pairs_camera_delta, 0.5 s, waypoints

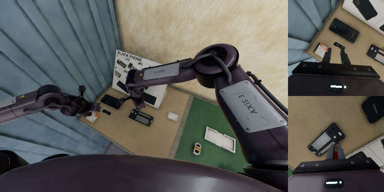R -40 82 684, -1 59 81, -49 -71 51, 10. L -287 71 616, 0 16 99, 100 0 0, 30. Base. Head 5 54. Camera 1513, 0 -58 -81

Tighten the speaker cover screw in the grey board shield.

R: position x=+0 y=+1 z=+2 rotation rx=+0.0 ry=-8.8 rz=-12.4 grip=-10 | L: position x=+0 y=+0 z=+0 | base forward=+0 left=+0 turn_left=+0.0 | head pan=+0.1 tilt=+0.0
